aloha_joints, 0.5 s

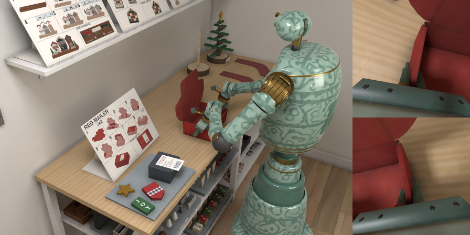R joints 32 23 -54 100 43 -96 79, 481 -116 27, 45 3 -89, 7 -100 1, 9. L joints 36 27 -62 103 45 -99 96, 464 123 25, 45 3 -89, 7 -100 0, 9. Torso joints 358. Base. Camera -249 1543 1143, 43 -73 -54, -86 -51 1
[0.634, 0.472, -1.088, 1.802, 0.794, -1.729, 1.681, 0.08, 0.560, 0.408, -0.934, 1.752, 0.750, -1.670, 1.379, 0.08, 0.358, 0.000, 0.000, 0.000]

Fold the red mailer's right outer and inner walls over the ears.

[0.626, 0.471, -1.101, 1.790, 0.746, -1.694, 1.684, 0.06, 0.551, 0.405, -0.953, 1.709, 0.695, -1.588, 1.354, 0.08, 0.357, 0.000, 0.000, 0.000]
